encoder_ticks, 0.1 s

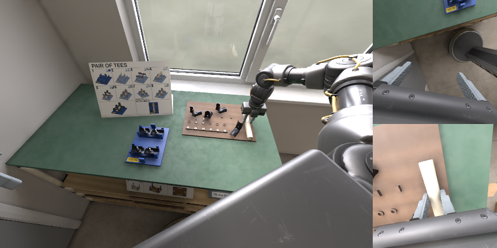R joints 86 65 -114 82 -62 2 -41, 458 -569 30, 0 0 -100, -53 -85 0, 27. L joints 136 42 -120 127 -73 28 -69, 420 290 334, 0 0 -100, -87 -50 0, 110. Torso joints 765. Base. Camera 119 -33 656, 57 -27 -77, -43 -90 0
3022,2793,750,2976,1341,2073,1579,27,3600,2527,686,3495,1223,2370,1258,110,765,0,0,2048

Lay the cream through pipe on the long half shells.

3034,2797,753,2984,1328,2073,1581,20,3600,2527,686,3495,1223,2370,1258,110,765,0,0,2048
